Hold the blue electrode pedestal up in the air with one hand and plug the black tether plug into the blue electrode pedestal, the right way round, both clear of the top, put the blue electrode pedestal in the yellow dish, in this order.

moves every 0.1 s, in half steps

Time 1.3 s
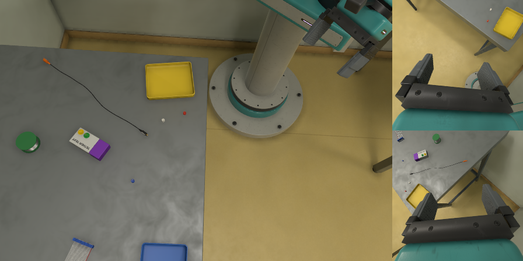C566 R448623425453565440421500562094 L571623350450577461456516588094

R500500500500500500460 L500500500500500500460
R502504486499496498460 L493502498498502504460
R507512464499490498460 L482504494493508508460
R513522439496482498464 L470508491490514513460
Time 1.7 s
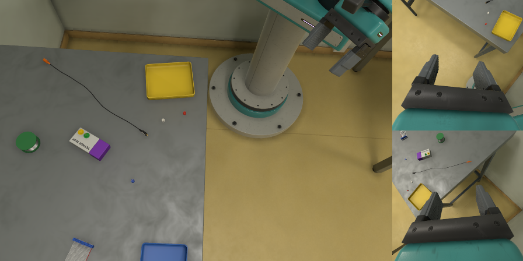C566 R449624419457564437418502558067 L568623349445574461459517590069

R518530415494476495500 L457510488488518520460
R521534403495472494500 L449512484486520524460
R523534399495470494500 L448514485487522525466
R523532399497472492500 L449512487487522525500
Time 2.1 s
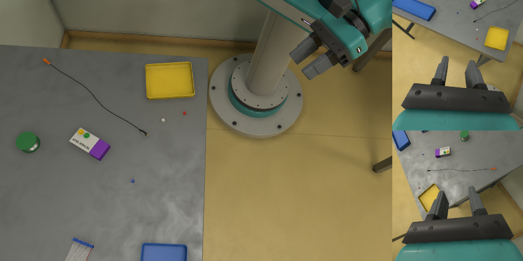C566 R454632398474563427408508539044 L557626346427559464470520593033

R521534400499474493500 L449512487488522527500
R521534403499474493500 L452512487488520527500
R521534403499474493500 L452512487488520527500
R521534403501476494500 L453510488489520529500
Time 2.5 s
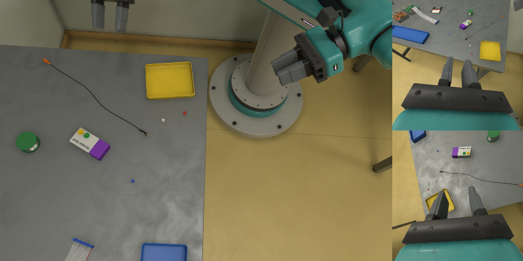C566 R458640376493564424403513520044 L546628344412540473481523595022

R522534402502478496500 L455510487489520529500
R521534400503478498500 L455510487489520529500
R519534404506478498500 L457508488491518530500
R519536404506480498500 L459508489491518530500
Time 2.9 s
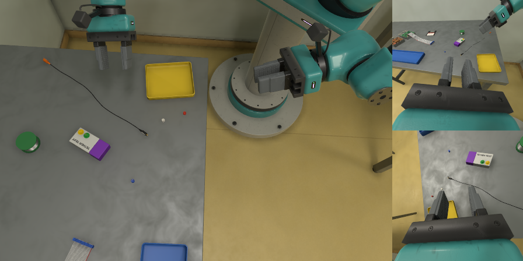C566 R463647355507567426401515504044 L536630341403517484489527596022

R519536404507482499500 L460508491489518529500
R519538401507484502500 L459510489491518530500
R519536404508486504500 L463508491491518530500
R518536405509488505500 L464508490488516530500
